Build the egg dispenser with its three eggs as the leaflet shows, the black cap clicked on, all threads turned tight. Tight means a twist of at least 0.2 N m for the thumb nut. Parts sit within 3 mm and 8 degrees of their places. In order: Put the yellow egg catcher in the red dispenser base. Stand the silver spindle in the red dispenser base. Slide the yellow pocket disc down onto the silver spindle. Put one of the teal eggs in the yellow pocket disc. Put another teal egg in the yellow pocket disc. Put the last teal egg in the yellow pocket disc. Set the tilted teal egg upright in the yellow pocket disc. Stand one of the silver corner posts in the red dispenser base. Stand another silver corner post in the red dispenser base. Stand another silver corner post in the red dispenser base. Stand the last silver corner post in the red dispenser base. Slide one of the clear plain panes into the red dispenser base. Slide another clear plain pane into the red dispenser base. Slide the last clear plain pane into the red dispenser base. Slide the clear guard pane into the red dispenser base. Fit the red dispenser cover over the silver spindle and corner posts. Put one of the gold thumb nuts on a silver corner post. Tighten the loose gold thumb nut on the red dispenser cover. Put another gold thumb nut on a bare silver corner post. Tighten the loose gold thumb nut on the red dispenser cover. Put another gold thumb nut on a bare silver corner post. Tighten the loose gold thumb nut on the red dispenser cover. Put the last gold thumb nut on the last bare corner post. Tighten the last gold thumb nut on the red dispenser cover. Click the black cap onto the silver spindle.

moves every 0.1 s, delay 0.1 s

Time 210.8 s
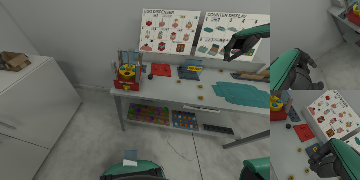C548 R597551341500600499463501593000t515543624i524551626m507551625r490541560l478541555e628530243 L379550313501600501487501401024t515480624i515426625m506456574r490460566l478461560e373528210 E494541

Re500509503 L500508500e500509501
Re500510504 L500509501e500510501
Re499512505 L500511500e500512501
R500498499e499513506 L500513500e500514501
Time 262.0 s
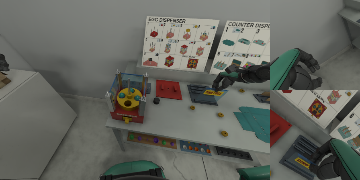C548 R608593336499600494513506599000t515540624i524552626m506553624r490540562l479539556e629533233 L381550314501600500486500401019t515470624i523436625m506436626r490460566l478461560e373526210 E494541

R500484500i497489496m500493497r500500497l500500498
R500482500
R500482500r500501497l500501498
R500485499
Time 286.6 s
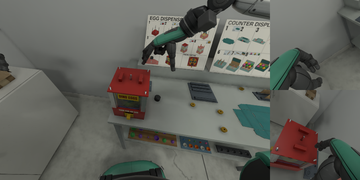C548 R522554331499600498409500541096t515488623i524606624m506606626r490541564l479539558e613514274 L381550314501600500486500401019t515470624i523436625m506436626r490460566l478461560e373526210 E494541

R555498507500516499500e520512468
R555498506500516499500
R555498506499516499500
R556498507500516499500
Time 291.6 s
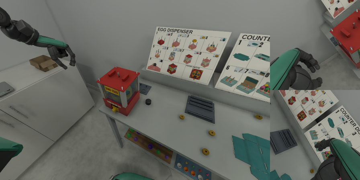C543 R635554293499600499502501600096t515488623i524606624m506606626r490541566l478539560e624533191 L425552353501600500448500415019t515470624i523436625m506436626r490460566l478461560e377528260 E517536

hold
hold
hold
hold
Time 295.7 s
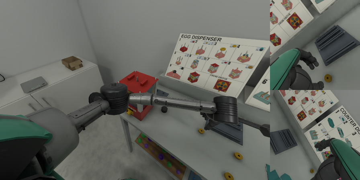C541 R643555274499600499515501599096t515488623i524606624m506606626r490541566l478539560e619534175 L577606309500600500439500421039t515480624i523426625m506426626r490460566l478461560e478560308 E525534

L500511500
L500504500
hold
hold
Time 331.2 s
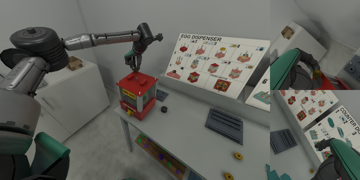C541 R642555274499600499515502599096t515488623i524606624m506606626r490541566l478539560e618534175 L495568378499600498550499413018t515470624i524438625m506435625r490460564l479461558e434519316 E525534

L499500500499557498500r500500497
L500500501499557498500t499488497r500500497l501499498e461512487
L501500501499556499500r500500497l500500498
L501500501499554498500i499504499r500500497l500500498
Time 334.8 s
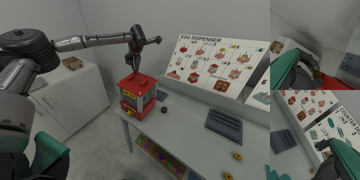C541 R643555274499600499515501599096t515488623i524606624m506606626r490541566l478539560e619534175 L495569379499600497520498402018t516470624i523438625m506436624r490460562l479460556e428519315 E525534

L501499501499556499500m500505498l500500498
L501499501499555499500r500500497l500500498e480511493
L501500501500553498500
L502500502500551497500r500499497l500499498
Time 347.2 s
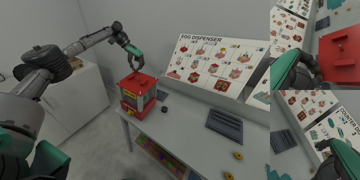C541 R643555274499600499515501599096t515488623i524606624m506606626r490541566l478539560e619534175 L496567378499600498404499527010t519466623i523443623m506440624r490458557l478459552e432529318 E525534

L503504500499527500500t496507501i501491502m500492502r500501505l501502506
L502504500499521500500t495507501m500495501r500500503
L502505500499503500500t493510501i500495500m500496500r500500502l501501504
L501505501499485501500t492510501r500500502l500500502
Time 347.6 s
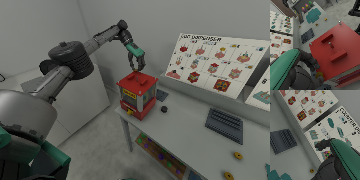C541 R643555274499600499515501599096t515488623i524606624m506606626r490541566l478539560e619534175 L496567378499600499417500556022t520470624i524433626m506433625r490460563l479461557e450528320 E525534

L499505502500476501500t491509501m500498500r500500502
L499505502500473500500t492509501r500500502l500500501e457501494
L499505502500463500500t493510501e451499490
L500502501500452500500t498504500e447495485
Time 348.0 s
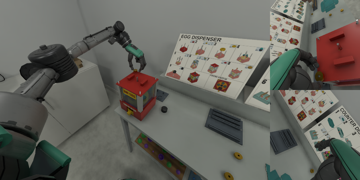C541 R643555274499600499515501599096t515488623i524606624m506606626r490541566l478539560e619535175 L496568378497600499403498524034t512480625i523430625m506430625r490460566l479461559e436530318 E525534

L499499500501447500500t503497500
L499498499501447500500t504495500
L500499499501448500500t504495500
L500500500501450500500
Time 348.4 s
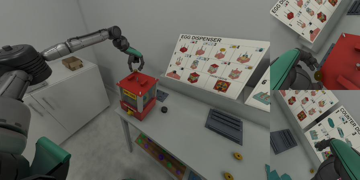C541 R643555274499600499515501599096t515488623i524606624m506606626r490541566l478539560e619534175 L496569379497600497413497450033t513478625i523430625m506430625r490460566l479461560e417527312 E525534

L500499500502450500500
L499499500502449501500e508486502
L500499500501459501500
L500499500501479501500
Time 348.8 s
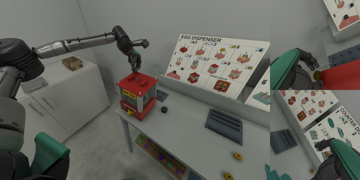C541 R643555274499600499515501599096t515488623i524606624m506606626r490541566l478539560e619534175 L496569379499600498460497408031t515477625i523430625m506430625r490460566l479461560e415523310 E525534

hold
hold
hold
L498500498501499499500
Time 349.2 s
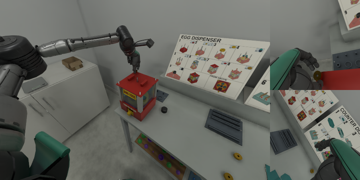C541 R643556274499600499515501599096t515488623i524606624m506606626r490541566l478539560e619534175 L496569379499600498478498402031t515476625i523430625m506430625r490460566l479461560e418521311 E525534

L498500497501499498500t500497500i500502500m500502500
L498500498t500495500i500504500m500505500
L499500499t500495500i500504500
Lt500495500i500505500m500505500
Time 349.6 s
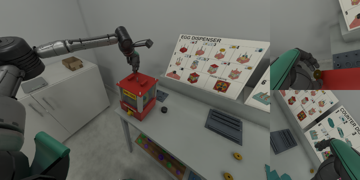C541 R643556274499600499515501599096t515488623i524606624m506606626r490541566l478539560e619534175 L495569378501600499479499402027t515474625i523432625m506432625r490460566l479461560e416522311 E525534

Lt500495500i500505500m500505500
Lt500500499i500505500m500499500
Lt500493498i500503499m500503499
Lt502480493i499508497m499509496r500500497l500500498
Lt503471489i498513495m499515494l501500497
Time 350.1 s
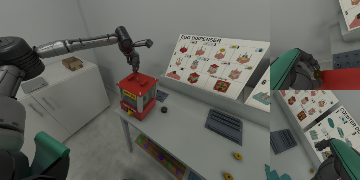C541 R643556274499600499515501599096t515488623i524606624m506606626r490541566l478539560e619534175 L495569378500600499479499402020t515471624i524436626m506435625r490460566l479461560e416522310 E525534

Lt502477492i498510496m500511495r500500497
Li498509497m500510496r500500497l501499497
L500503500500500500500r500500497
Li499507498r500500497l500500498
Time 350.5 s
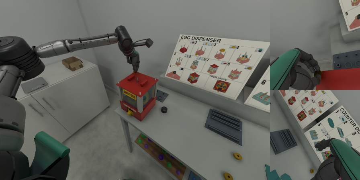C541 R643556274499600499515501599096t515488623i524606624m506606626r490541566l478539560e619534175 L495568378501600499479500402009t516463622i523441624m506437625r490460562l479460556e416522311 E525534

Lt502482493m500511496r500500497l500500498
Lt502481492i499508497m500511495r500499498l500500498
L499503500500501500500t502480491l500499498
L499503500500510500500t502479491i498509497m500512494r499499499
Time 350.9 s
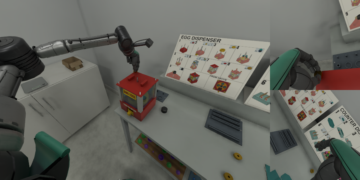C541 R643556274499600499515501599096t515488623i524606624m506606626r490541566l478539560e619534175 L495568378501600500479500402009t516463623i523441624m506437625r491459559l479460553e416522311 E525534

L500503500500520500500t502478490m500513494r499499499l500499499
L500503500500524500500
L500503500500525500500t502476489i498510496m500514494r500499499l500499499e493503497
L501503500500526500500t502475488i498511496m499514493r500499498
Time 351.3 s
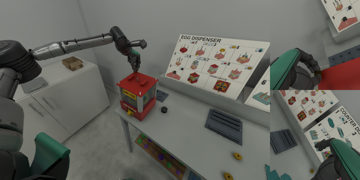C541 R643556274499600499515501599096t515488623i524606624m506606626r490541566l478539560e619534175 L495568378501600500454500411009t517463623i523441624m506438625r490458558l478459552e413523309 E525534

L501504500500526500500
L501504499500526500500
L501504499500524500500
L501504500500515500500
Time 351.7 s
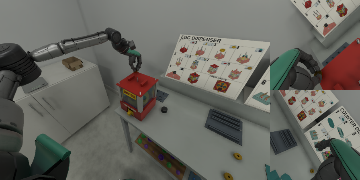C541 R643556274499600499515501599096t515488623i524606624m506606626r490541566l478539560e619534175 L495568378501600500425501434008t518463623i522441624m505439625r490458556l478458551e412525309 E525534

hold
L501504499500502500500
hold
hold
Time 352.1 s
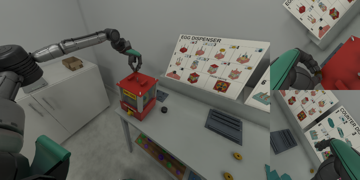C541 R643556274499600499515501599096t515488623i524606624m506606626r490541566l478539560e619534175 L495568378501600500419501441008t519463623i522441624m505439625r490458556l478458551e412526309 E525534

L502504499500511501500
L502504499500520501500
L502504499499516500500
hold
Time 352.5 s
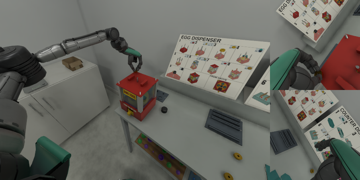C541 R643556274499600499515501599096t515488623i524606624m506606626r490541566l478539560e619534175 L495568378501600500411501455009t519463623i522441624m505439625r490458556l478458551e414527310 E525534

L502504499500503500500
hold
hold
L502504498500512500500
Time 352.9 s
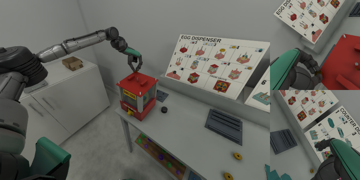C541 R643556274499600499515501599096t515488623i524606624m506606626r490541566l478539560e619534175 L495568379501600500410501457009t520463623i522441624m505439625r490458556l478458551e415528311 E525534

L502504498500522500500
L502504498500518500500e509502505
Le504498502
hold
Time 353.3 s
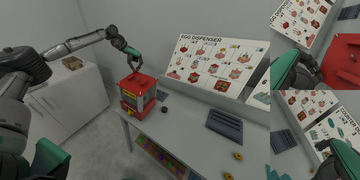C541 R643555274499600499515502599096t515488623i524606624m506606626r490541566l478539560e619534175 L495567378501600500403501476008t522464623i522440624m505440624r490458556l478458551e417528312 E525534

hold
Lt498475489r500499500
Lt496483493i500506497m501507496r500500502l501501501
Lt494500499i501497500m501498499r500501504l501501504
Lt494511501i501490501m501491501r500501506l501502507
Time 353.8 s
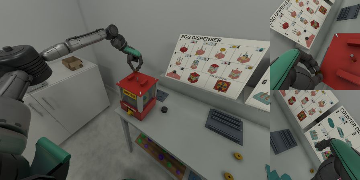C541 R643555274499600499515501599096t515488623i524606624m506606626r490541566l478539560e619534175 L495568378501600500403501477008t522464623i522440624m505440624r490457557l478459552e417527312 E525534

Lt494513502i501489502m501490502r500501504
Lt495514502m501492501l500500503
Lt496514502m501498500r500500502l500500502
Lt496511501r500500502
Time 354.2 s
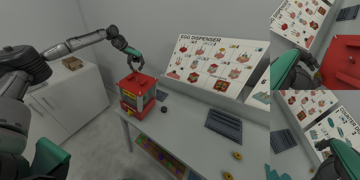C541 R643555274499600499515501599096t515488623i524606624m506606626r490541566l478539560e618534175 L496568378501600500403501478027t516472624i523430625m506430626r490459562l479460558e417528312 E525534

Lt499502500r500500502
Lt501497500r500500502
Lt502495500r500501501
Lr500501501
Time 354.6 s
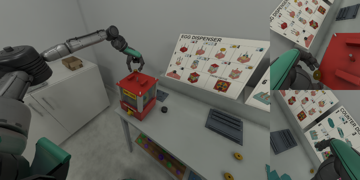C541 R643555274499600499515501599096t515488623i524606624m506606626r490541566l478539560e619534175 L495569378501600500403501478035t513480625i524430626m506430625r490459565l479461560e417528312 E525534

hold
hold
L500500500
L500500500500489501500
L500500500500470501500
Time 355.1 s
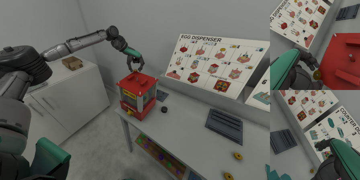C541 R643555274499600499515501599096t515488623i524606624m506606626r490541566l478539560e619534175 L495569378501600500403501478031t515476625i524430626m506430625r490460566l479461560e417528312 E525534

L499499500500457500500
L499499500500452500500
L500499500500451500500
L501499500500450500500e508487503
